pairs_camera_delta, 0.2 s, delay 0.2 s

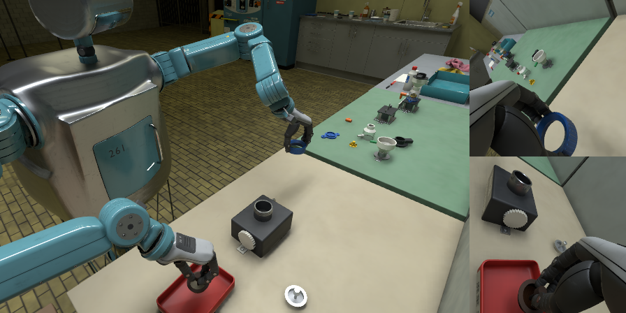R -78 251 570, 0 83 56, 99 -7 10, 5, tips 15 35 125, 22 57 127, 4 53 124. L 193 -35 845, 0 83 55, -85 29 -44, 50, tips 15 -14 125, 21 -79 125, 4 -78 125. Base. Camera 1450, 0 -83 -55

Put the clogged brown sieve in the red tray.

R: position x=-1 y=+3 z=+2 rotation rx=+0.0 ry=-0.1 rz=+0.2 grip=-5 thumb thumb_x=+2 thumb_y=+9 thumb_z=-2 index index_x=-2 index_y=-8 index_z=-3 middle middle_x=+0 middle_y=-1 middle_z=-1 | L: position x=+0 y=+0 z=+0 grip=-15 thumb thumb_x=+1 thumb_y=-26 thumb_z=-5 index index_x=-1 index_y=+18 index_z=-3 middle middle_x=+1 middle_y=+8 middle_z=-2
